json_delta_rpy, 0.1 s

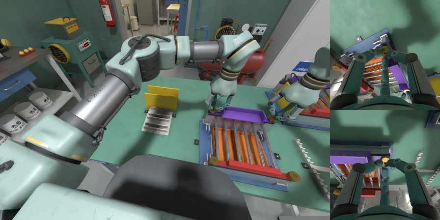R 501 -377 949, 0 0 -100, -47 -88 0, 13, tips 0 -14 147, 13 7 147, -12 7 147. L 500 -127 949, 0 0 -100, 100 8 0, 12, tips 0 14 147, 13 -7 147, -11 -6 147. Base. Camera 104 12 1334, 65 13 -75, 19 -98 0

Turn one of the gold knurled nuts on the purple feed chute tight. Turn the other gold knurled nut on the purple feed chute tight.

{"right": {"position": {"x": 0.3, "y": -0.3, "z": -0.1}, "rotation": {"roll": -0.1, "pitch": 0.0, "yaw": 7.8}, "grip": 0.07, "thumb": {"thumb_x": 0.0, "thumb_y": 0.9, "thumb_z": -1.2}, "index": {"index_x": -1.4, "index_y": -1.8, "index_z": -1.3}, "middle": {"middle_x": 1.2, "middle_y": -0.7, "middle_z": -1.4}}, "left": {"position": {"x": 0.0, "y": 0.3, "z": 0.9}, "rotation": {"roll": 0.1, "pitch": 0.0, "yaw": 8.2}, "grip": 0.06, "thumb": {"thumb_x": 0.0, "thumb_y": 2.1, "thumb_z": -1.0}, "index": {"index_x": 0.5, "index_y": -0.1, "index_z": -1.0}}}
